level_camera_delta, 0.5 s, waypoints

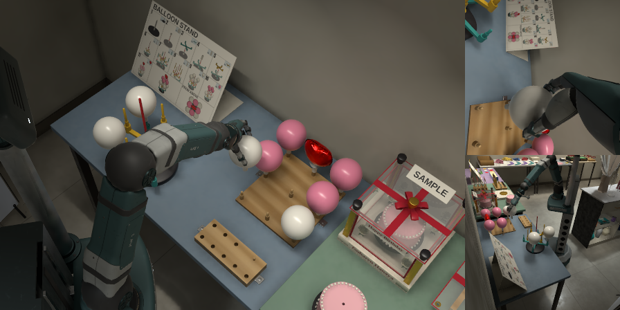R 43 1319 964, 42 91 -3, 6 1 100, 83, tips 14 -3 125, 22 95 126, 4 94 125. Base. Camera 1597, 1 82 58, 100 -1 0

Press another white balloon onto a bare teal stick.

R297474509499459501485t501509501i500494501m500497500 B500500500
